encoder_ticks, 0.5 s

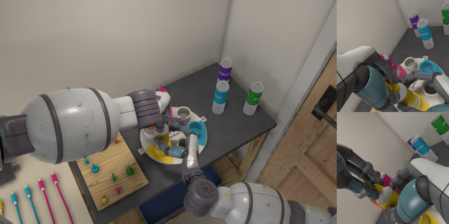R joints 44 18 -67 114 -46 -72 154, 630 149 935, 73 66 -20, 67 -74 -1, 39, tips 22 30 153, 34 89 154, 9 89 154. L joints 130 53 -124 125 52 -50 71, 637 156 993, -2 0 -100, -96 29 2, 17, tips 21 -40 152, 34 -77 154, 9 -77 153. Torso joints 494. Base. Camera 129 215 1757, 58 -10 -81, -18 -98 -1
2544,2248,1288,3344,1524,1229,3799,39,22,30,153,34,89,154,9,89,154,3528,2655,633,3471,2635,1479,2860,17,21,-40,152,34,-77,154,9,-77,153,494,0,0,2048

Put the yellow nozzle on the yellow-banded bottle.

2546,2246,1288,3343,1523,1228,3797,23,24,64,142,32,71,149,8,72,148,3617,2644,509,3393,2981,1755,2269,2,23,-59,147,32,-67,151,8,-69,150,493,0,0,2048
